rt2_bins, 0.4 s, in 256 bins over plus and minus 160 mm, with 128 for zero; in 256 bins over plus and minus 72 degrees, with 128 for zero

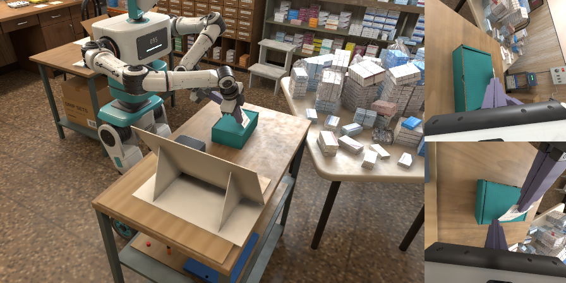R 594 -22 126, 7 46 -89, -11 89 45, 0. L 525 25 150, 73 43 -54, 57 6 82, 0. Base. Camera 1050 -1058 811, -40 71 -58, 86 51 3

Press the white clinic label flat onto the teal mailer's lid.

0 117 162 118 128 128 130 255 114 127 104 128 128 128 254 128 128 128
